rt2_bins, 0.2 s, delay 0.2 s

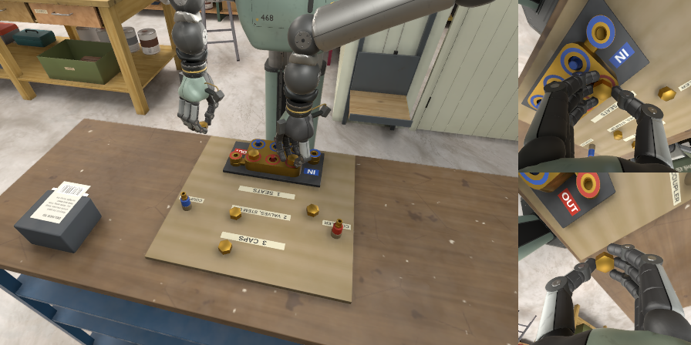R 386 -185 121, 4 -2 -100, 90 -43 5, 23, tips 0 -21 145, 23 13 145, 0 20 146, -23 14 145. L 421 79 75, 0 -1 -100, 76 65 -1, 23, tips 0 18 144, 23 -16 146, 0 -23 147, -23 -16 146. Base. Camera 1013 140 618, -68 -18 -71, -24 97 -2

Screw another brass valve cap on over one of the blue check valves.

0 128 128 128 128 128 128 239 128 128 128 128 128 128 128 128 128 128 128 128 128 127 127 128 127 45 239 128 128 128 128 128 128 128 128 128 128 128 128 128 128 128
